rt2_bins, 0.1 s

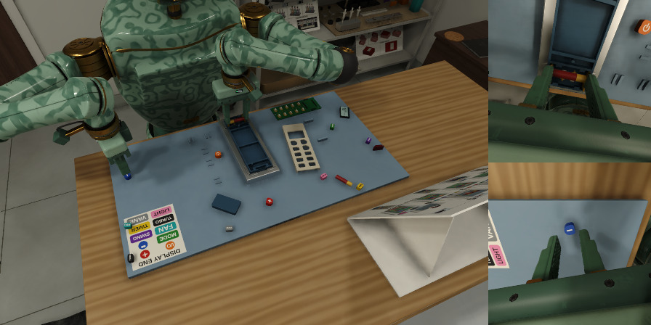R 431 -245 864, 0 0 -100, -99 -17 0, 26. L 391 78 865, 0 0 -100, -6 -100 0, 43. Base. Camera 989 -180 1468, -57 27 -78, 42 91 0

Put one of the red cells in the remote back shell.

0 128 128 128 128 128 128 194 127 128 127 128 128 128 178 128 128 128
